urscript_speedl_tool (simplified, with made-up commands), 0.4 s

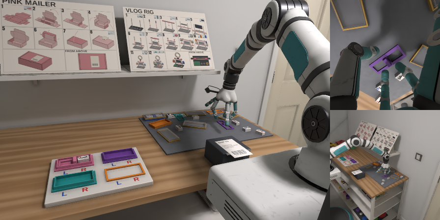R 307 394 1035, -7 100 6, 97 5 25, 47, tips 0 -31 147, 113 -37 129, 18 25 147, -18 26 146, -112 -37 130. Base. Camera 453, 1 34 94, 100 -4 0

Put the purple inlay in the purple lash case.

speedl(in_tool([-0.004, 0.017, -0.001, -0.02, -0.09, -1.43]), a=5)
rq_move(179)
set_thumb([0.000, 0.000, 0.000])
set_index([0.000, 0.000, 0.000])
set_middle([0.000, 0.000, 0.000])
set_ring([0.000, 0.000, 0.000])
set_little([0.000, 0.000, 0.000])
set_base([0.000, 0.000, 0.000])
